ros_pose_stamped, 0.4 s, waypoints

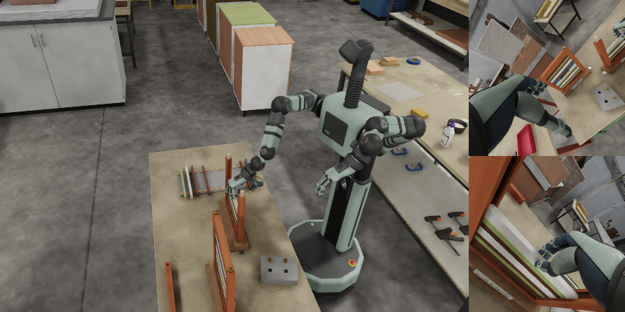R 628 -91 201, 8 -2 -100, 94 -33 8, 7, tips 13 28 104, 21 48 106, 5 48 106, -9 37 47. L 540 382 576, 0 0 -100, -95 33 1, 81, tips 13 10 103, 18 -89 104, 3 -89 105, -11 -90 102. Base. Camera 1321 995 1422, -43 -67 -61, -85 53 2
right_pose: {position: {x: 0.6284, y: -0.0908, z: 0.2007}, orientation: {x: 0.814, y: 0.579, z: 0.027, w: 0.031}}
right_gripper: {position: 0.0073}
right_thumb: {thumb_x: 0.0133, thumb_y: 0.0285, thumb_z: 0.1044}
right_index: {index_x: 0.0208, index_y: 0.0483, index_z: 0.1058}
right_middle: {middle_x: 0.0053, middle_y: 0.0484, middle_z: 0.1055}
right_ring: {ring_x: -0.0091, ring_y: 0.0365, ring_z: 0.0466}
left_pose: {position: {x: 0.5398, y: 0.3825, z: 0.5759}, orientation: {x: 0.580, y: -0.815, z: -0.002, w: 0.001}}
left_gripper: {position: 0.0806}
left_thumb: {thumb_x: 0.0126, thumb_y: 0.0103, thumb_z: 0.1033}
left_index: {index_x: 0.0177, index_y: -0.0890, index_z: 0.1043}
left_middle: {middle_x: 0.0034, middle_y: -0.0895, middle_z: 0.1053}
left_ring: {ring_x: -0.0106, ring_y: -0.0901, ring_z: 0.1021}
base: {forward: 0.0000, left: 0.0000, turn_left: 0.000}

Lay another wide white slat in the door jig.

right_pose: {position: {x: 0.6278, y: -0.0909, z: 0.2094}, orientation: {x: 0.814, y: 0.579, z: 0.027, w: 0.031}}
right_gripper: {position: 0.0092}
right_thumb: {thumb_x: 0.0134, thumb_y: 0.0270, thumb_z: 0.1041}
right_index: {index_x: 0.0207, index_y: 0.0494, index_z: 0.1058}
right_middle: {middle_x: 0.0053, middle_y: 0.0495, middle_z: 0.1056}
right_ring: {ring_x: -0.0091, ring_y: 0.0366, ring_z: 0.0466}
left_pose: {position: {x: 0.5395, y: 0.3824, z: 0.5760}, orientation: {x: 0.580, y: -0.815, z: -0.002, w: 0.001}}
base: {forward: -0.0002, left: -0.0003, turn_left: 0.000}
